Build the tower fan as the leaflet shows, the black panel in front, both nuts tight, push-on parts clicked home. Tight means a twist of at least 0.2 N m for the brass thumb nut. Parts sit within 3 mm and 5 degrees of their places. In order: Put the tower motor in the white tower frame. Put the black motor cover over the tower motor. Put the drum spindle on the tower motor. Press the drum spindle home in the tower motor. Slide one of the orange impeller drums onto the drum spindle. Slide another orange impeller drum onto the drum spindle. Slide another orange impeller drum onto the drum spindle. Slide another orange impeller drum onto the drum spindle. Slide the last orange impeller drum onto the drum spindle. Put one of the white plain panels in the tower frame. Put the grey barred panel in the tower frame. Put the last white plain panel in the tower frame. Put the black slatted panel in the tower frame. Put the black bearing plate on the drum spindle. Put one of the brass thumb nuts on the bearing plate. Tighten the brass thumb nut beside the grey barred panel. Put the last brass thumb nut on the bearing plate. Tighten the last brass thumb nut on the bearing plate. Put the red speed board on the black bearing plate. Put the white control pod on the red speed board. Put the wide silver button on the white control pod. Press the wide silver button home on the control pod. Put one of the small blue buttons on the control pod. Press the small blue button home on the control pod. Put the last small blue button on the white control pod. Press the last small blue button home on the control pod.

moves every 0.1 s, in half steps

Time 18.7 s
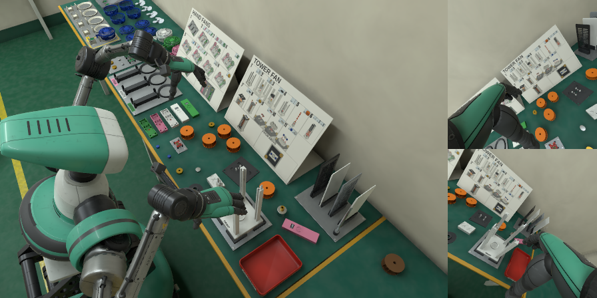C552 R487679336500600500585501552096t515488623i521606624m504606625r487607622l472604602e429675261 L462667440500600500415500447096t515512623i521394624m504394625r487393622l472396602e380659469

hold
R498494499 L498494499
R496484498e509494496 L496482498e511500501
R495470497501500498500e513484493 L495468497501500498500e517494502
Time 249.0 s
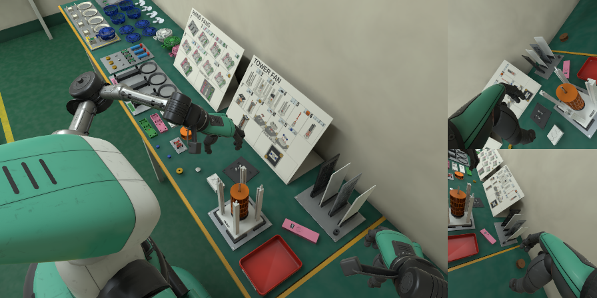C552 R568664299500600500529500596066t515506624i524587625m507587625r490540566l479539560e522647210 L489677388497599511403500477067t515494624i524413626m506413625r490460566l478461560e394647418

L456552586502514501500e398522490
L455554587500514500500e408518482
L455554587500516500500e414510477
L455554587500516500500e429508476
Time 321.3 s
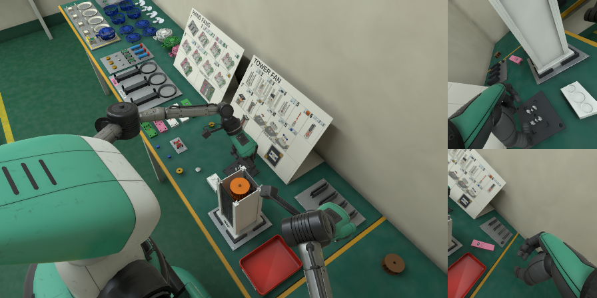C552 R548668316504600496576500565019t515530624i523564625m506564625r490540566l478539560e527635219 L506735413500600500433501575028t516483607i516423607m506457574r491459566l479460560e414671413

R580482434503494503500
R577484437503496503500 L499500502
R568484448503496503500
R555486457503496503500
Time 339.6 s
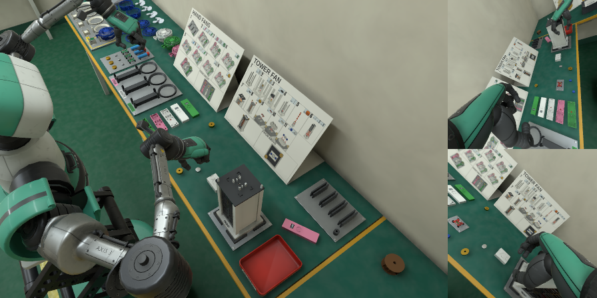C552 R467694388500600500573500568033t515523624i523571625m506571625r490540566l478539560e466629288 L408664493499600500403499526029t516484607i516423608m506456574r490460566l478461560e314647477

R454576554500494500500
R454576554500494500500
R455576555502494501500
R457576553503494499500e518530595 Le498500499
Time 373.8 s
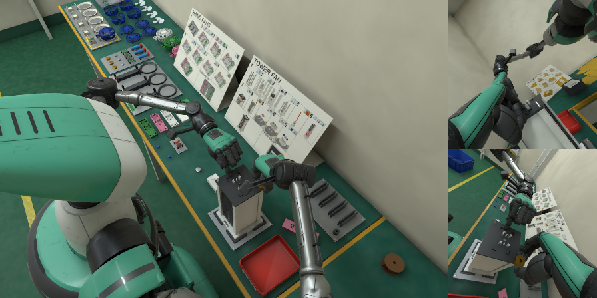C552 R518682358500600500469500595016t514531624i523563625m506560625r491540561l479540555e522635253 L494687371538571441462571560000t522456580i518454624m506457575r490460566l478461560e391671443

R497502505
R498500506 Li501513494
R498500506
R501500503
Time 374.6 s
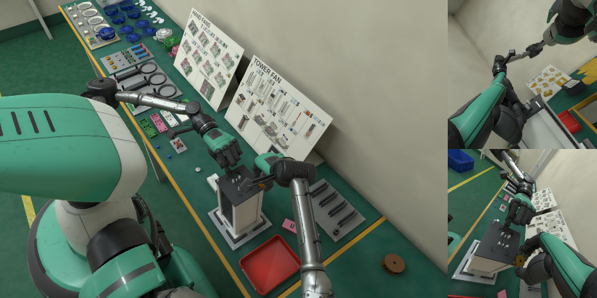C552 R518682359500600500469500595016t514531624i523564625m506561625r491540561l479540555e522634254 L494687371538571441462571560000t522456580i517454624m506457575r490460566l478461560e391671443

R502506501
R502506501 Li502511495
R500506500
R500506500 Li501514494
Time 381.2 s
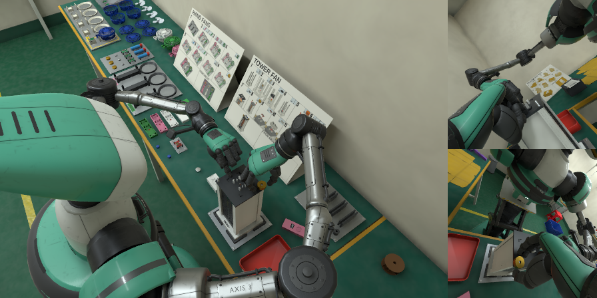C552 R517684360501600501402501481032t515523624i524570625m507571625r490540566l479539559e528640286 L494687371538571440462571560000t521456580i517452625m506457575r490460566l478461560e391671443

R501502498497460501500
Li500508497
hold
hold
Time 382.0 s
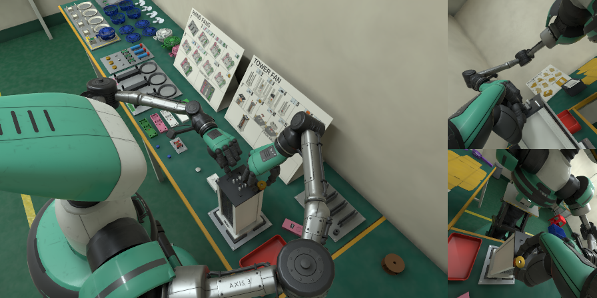C552 R517684360500600499401500485023t515527625i524564626m507565625r490540566l479539559e528640288 L494687371538571440462571560000t521456580i517452625m506457575r490460566l478461560e391671443

R500496500500566500500t500499500i500495500m500495500
R500498500499584502500i500494500m500495500
R500498500501594503500i500500499m500495500e496494414
R500498500502596501500i500502500m500495500 Li501508497
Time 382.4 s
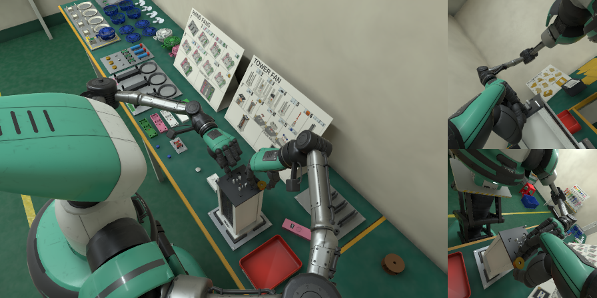C552 R517684360499600499411500545021t515525625i524561625m507560626r490540566l479539559e528639274 L494687371538571440462571560000t521456580i517452625m506457575r490460566l478461560e391671443

R500498500502596501500t500505499i500498499m500499499
R499496502502596501500t501510498i499494499m499497498r500500499l500500499e480486420
R502496501500596500500t502515496i499491498m499494496r500500497l500500497
R500496500500596500500t503516496m499493497
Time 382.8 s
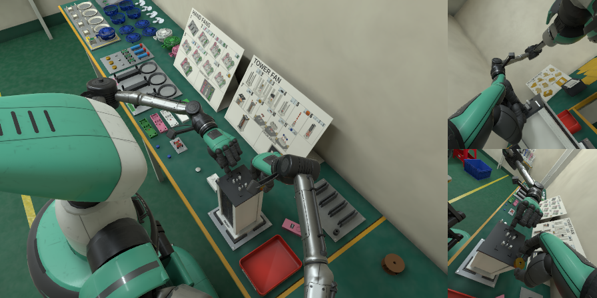C552 R517683360499600499463501593017t513527624i524559625m506559625r490540564l479539557e524636258 L494687371538571440462571560000t521456580i517452624m506457575r490460566l478461560e391671443

R502496501503594499500i499492498r500500497l501500497e476470456
R503496502503592499500r500500497
R504496500500592500500t504515496l501501498
R507498500500592500500i498492497r500500497l500500498
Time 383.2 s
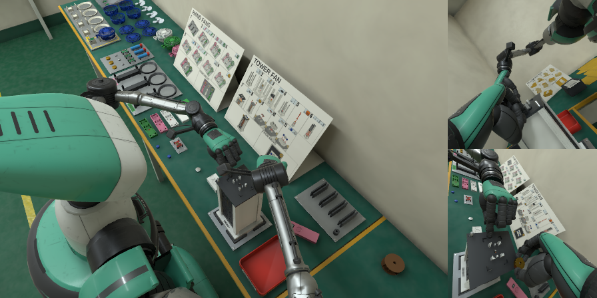C552 R518683360498600500530500595016t514528624i524559626m506559625r490540561l479540555e520630252 L494687371538571440462571560000t521456580i517452625m506457575r490460566l478461560e391671443

R506498499498592499500
R505498496498596499500r500501497l500500498e502454552
R502500497498596499500
R500500496498596499500
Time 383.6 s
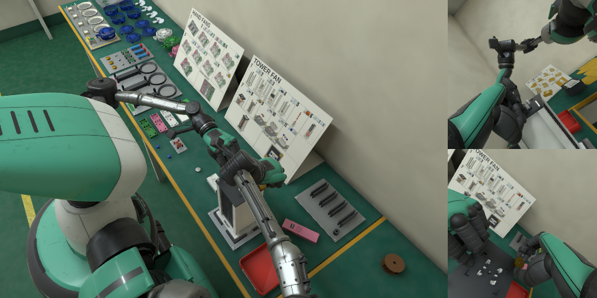C552 R518683360499600501585500553016t515528624i524560626m506558625r490541558l479540552e521622262 L494687371538571440462571560000t521456580i517452625m506457575r490460566l478461560e391671443

R500502496498596499500t502514497i498490497r500501499l500501499e497456596
R498502496498596499500 Li501508496
R497504498497584501500
R498506499497566501500i497489496r499501499l500501499
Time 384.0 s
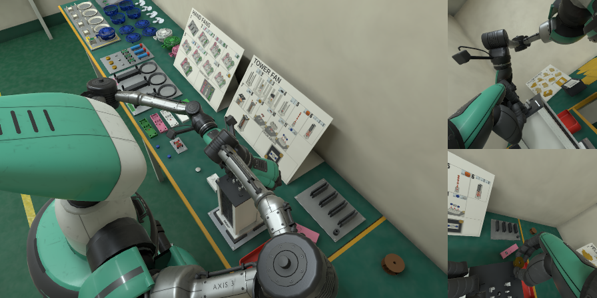C552 R518683359501600501600499491016t515528624i525560626m506558625r490541557l478541552e520615281 L494687371538571440462571560000t521456580i517451624m506457575r490460566l478461560e391671443

R498506499499540502500 Li499506498
R498506499499516502500e496496517 Li501510496
Li500507498
Li501509496
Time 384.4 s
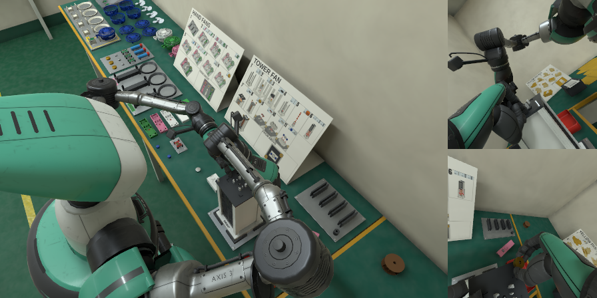C552 R518683359501600501598499478016t515528625i524560626m506558625r490542556l478542551e519614286 L494687371538571440462571560000t521456580i517451625m506457575r490460566l478461560e391671443

Rt501511497i498491497m500496499r500501500
R498508499499494502500t500505499i499496499m500498499 Li502511496
R499508502498486503500t500499500i500501500m500501500r500499500 Li502511495
R499508502498470503500i500501500r500499500
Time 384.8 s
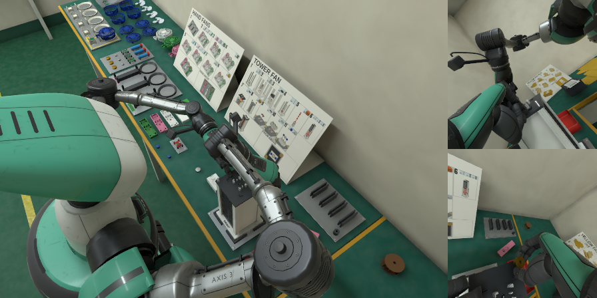C552 R518684359500600500599499485018t515527625i524562626m506559625r490542556l478541551e519614286 L494687371538571440462571560000t521456580i517452624m506457575r490460566l478461560e391671443

R498504499500452504500t500498500i500501500m500502500 Li501510496
R500500500501428503500t500497500i500501500m500502500e506514428 Li502511496
R502498501502406501500t500494500i499503499m500505500l500500501 Li502512495
R503496502500396500500t499493500i499506499m500508500r500498503 Li501510496
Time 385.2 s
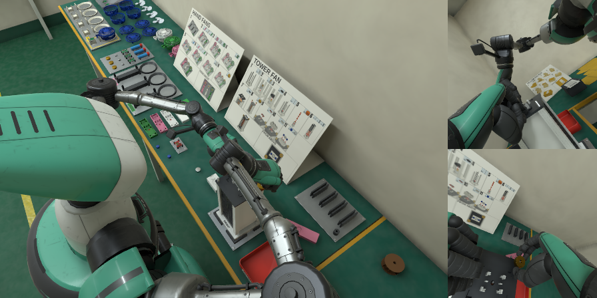C552 R518684359499600499591502541024t516525624i524565626m505564625r490541556l478541551e521618272 L494687371538571440462571560000t521456580i517452624m506457575r490460566l478461560e391671443

R505496503501392498500t498493500i500505499m501507500r500499506l501498505e498546401
R507496507503394499500t499500500m501503500r500499505l501499503
R505496508502398501500t500504500l501498504
R503496507503402499500t500504500r500500502l501498503e497536460
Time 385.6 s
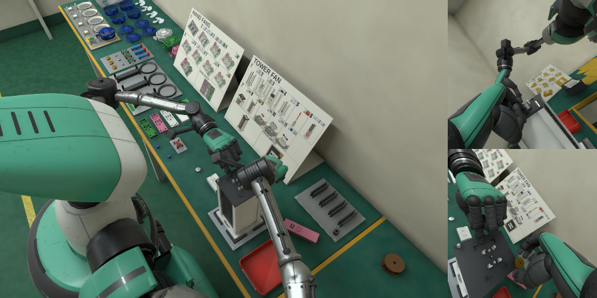C552 R518683360500600497538503593030t515524624i524569625m506568625r490540562l479539556e521627255 L494687371538571441462571560000t521456580i517452625m506457575r490460566l478461560e391671443

R500498507504406500500i500499500r500500502
R498498506504406500500r500500502l500500502 L502510501
R497500505502402501500r500500502e520546520
R495500504502398501500r500500502
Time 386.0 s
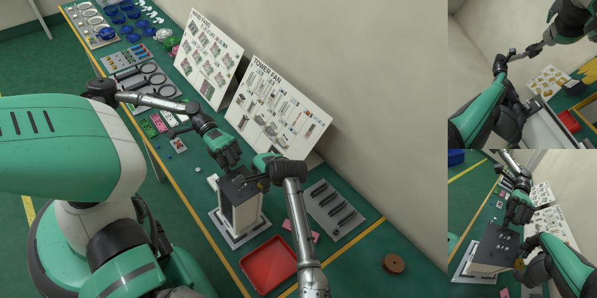C552 R517683361501600498468502595029t516524624i524568625m506568625r490540565l479538559e523635255 L494687371538571441462571560000t521456580i517452624m506457575r490460566l478461560e391671443

R496500502502396501500t499502500l500501501
R499500502502394501500e522520569
R499502502502392501500
R501502503502392501500t499503499e513506590
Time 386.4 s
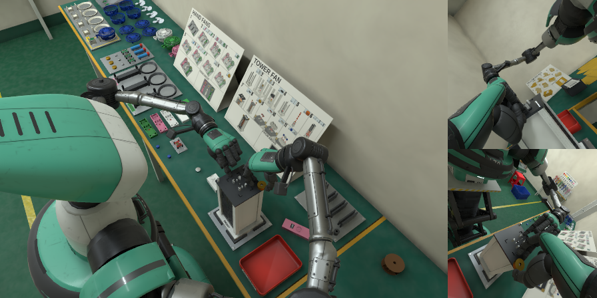C552 R516684360502600500410502544030t516523625i524568625m506568625r490540566l478539559e527640269 L494687371538571441462571560000t521456580i517453624m506457575r490460566l478461560e391671443

R502502501502392501500t499504499
R502502501500398500500e501496591
R504506500499414502500e496492576 Li501508497
R504504500500436500500t499504500
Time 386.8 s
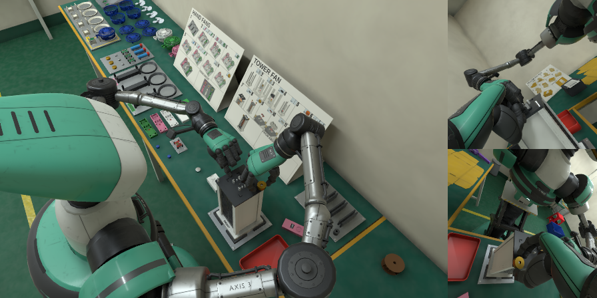C552 R517684360500600501403500478028t515525624i524568625m506568625r490540566l478539559e528639287 L494687371538571440462571560000t521456580i517452624m506457575r490460566l478461560e391671443

R504502500500466500500
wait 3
Rt501501499
Rt501500499
R499502502
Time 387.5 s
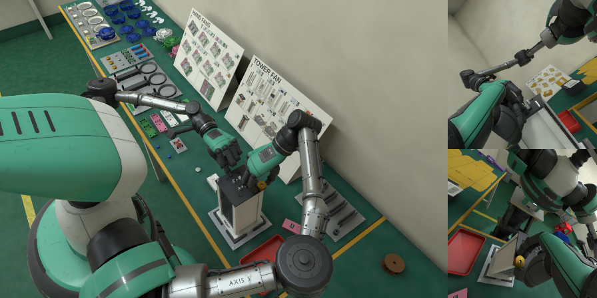C552 R517684360500600501405501469027t514527624i524568625m506568625r490540566l478539559e527639290 L494687371538571440462571560000t521456580i517452624m506457575r490460566l478461560e391671443

Rt501500500
R499500502
Rm500501501
Rt500500501
Rt500499500m500500501
R503500499498504499500i500496500m500495500
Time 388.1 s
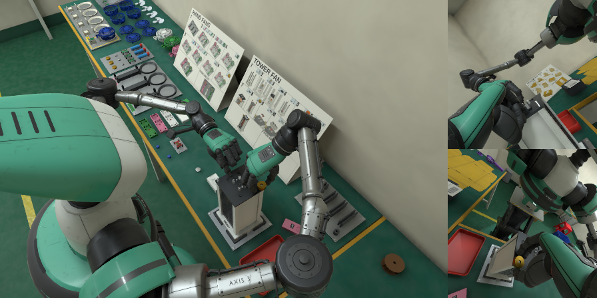C552 R517684360500600501405501469027t515525624i524568625m506567625r490540566l478539559e527639290 L494687371538571441462571560000t521456580i517452624m506457575r490460566l478461560e391671443

R503498499497510501500
R503498499499522502500i500496500m500495500 Li501508497
R502498501499536502500i500496500m500495500
R502498501500560500500i500496500m500495500e503498447
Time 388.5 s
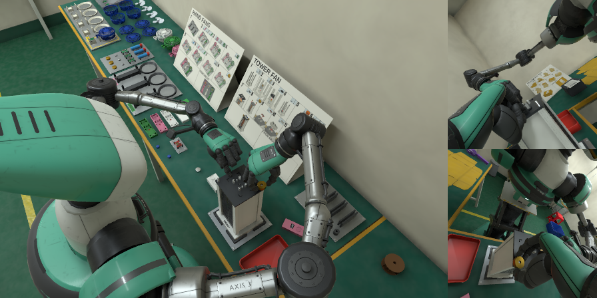C552 R517684360500600499401500490022t515525624i524562625m506560625r490540566l478539559e528640287 L494687371538571440462571560000t521456580i517452624m506457575r490460566l478461560e391671443

R500498500500582500500i499496500m500495500
R500496500502592501500i499500500m500495500e496490414
R502496501502596501500i499500500m500499500
R499496502502596501500t501507499i500498499m500498498
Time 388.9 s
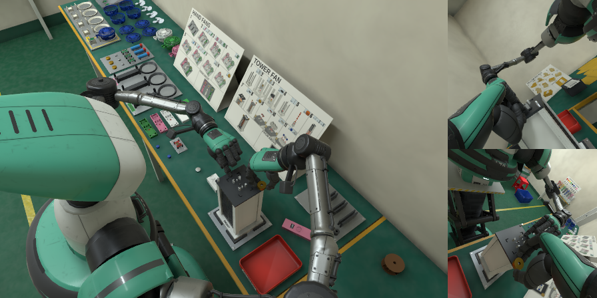C552 R517683360500600499417501555021t515524624i523561625m507559626r490540566l478539559e527638271 L494687371538571441462571560000t521456580i517453624m506457575r490460566l478461560e391670443

R499500502502596501500t501513498i500495499m499494497r500500497l500500497e483490420 L502512501i501507497
R501498503500596500500t502516496i499494498m499492496l501500497
R499498502500596500500r500500497 Li500506497
R502496501502596501500t504515496i499494498m500492497r500500497l501501498e477474452 Li501507497
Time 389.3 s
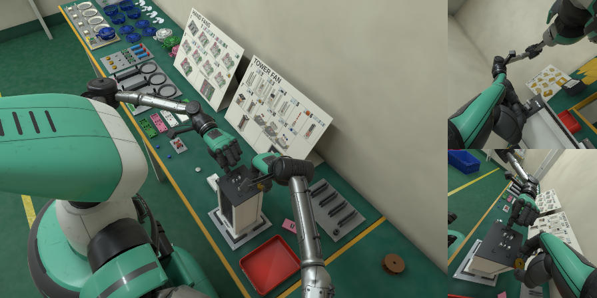C552 R517683360500600499473501596017t513526624i523558625m506557625r490540563l479539556e523635256 L494687371538571440462571560000t521456580i517453624m506457575r490460566l478461560e391671443

R502496501502594501500l501501498 L502510501
R503498502500592500500r500500497l500500498 L502510501
R504498500501592498500t504514497r500500497l500500498 Li500506497
R504498500501592498500e496460524 Li500505497
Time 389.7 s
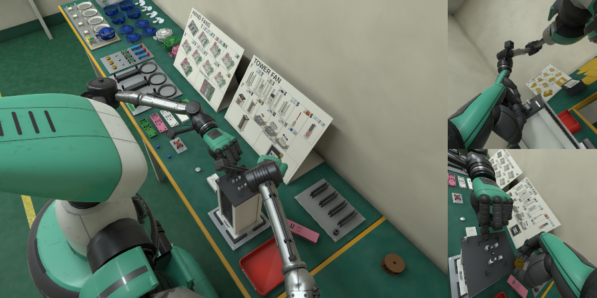C552 R518683360499600500540500591016t514526624i524559625m507557626r490540559l479540554e520629253 L494687371538571440462571560000t521456580i517453624m506457575r490460566l478461560e391671443

R504498498498594499500r500501498l500501498 Li500505498
R502500497498596499500e503450566 Li500504498
R499500497498598499500 Li500503498
R498502496498598499500i498493498r500501499l500501499e499454594
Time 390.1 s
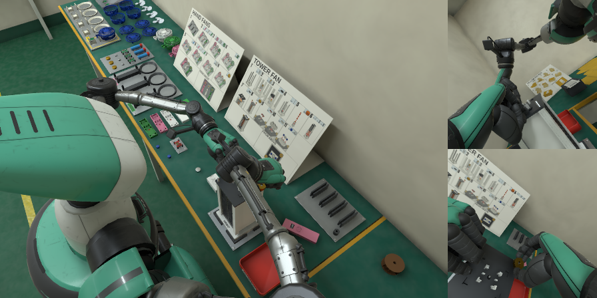C552 R519683360499600501590500543016t515527624i524559625m507558626r490541558l478541552e521620265 L494687371538571440462571560000t521456580i517453624m506457575r490460566l478461560e391670443

R497504498498596499500 Li499502498
R497504498498588499500e491474594 Li499502499
R497506501497574501500i499492497r499501499 Li499501499
R497508501497550501500 Li499501499
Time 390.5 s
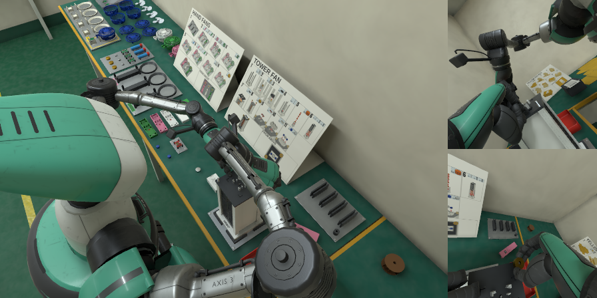C552 R518683359500600501599500485016t515527624i524559625m507558626r490542556l478542551e520614283 L494687371538571441462571560000t521456580i517452624m506457575r490460566l478461560e391671443

R497506501497522501500 Li499500499
Li498500499
R499506502 Li498499500
Li498498500
R499506502497496501500t501507499i499496499m500496498
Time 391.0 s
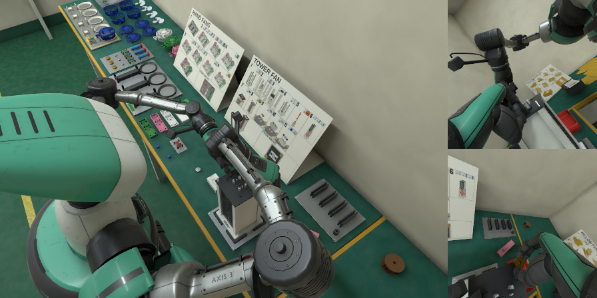C552 R518683359500600501598500479016t515527624i524559625m507558626r490542556l478542551e519614286 L494687371538571441462571560000t521456580i517451625m506457575r490460566l478461560e391671443

R499508502496490502500t500501500i500500501m500499500 L503510499i498498500
R497508501496478502500t500499500i500501500m500501500 L503510499
R497506501499460502500t500498500i500501500m500501500e502500468 Li498498500
R499502502500436500500t500497500i500501499m500502500
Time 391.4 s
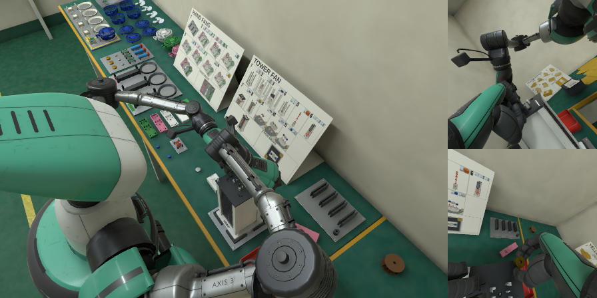C552 R518684359500600499600500501020t515526624i524562626m507560626r490542556l478542551e520614282 L494687371538571441462571560000t521456580i517450625m506457575r490460566l478461560e391671443

R502500501500412500500t500497500i500502499m500502500 Li498498500
R503498502500398500500t500494500i499506499m500509499r500500503l501498502e506538399 L504512498
R505496503500392500500i499506500m500510499r500499504l500499502
R505496503501394498500t499497500m500506499r501497504l500498505e495544409
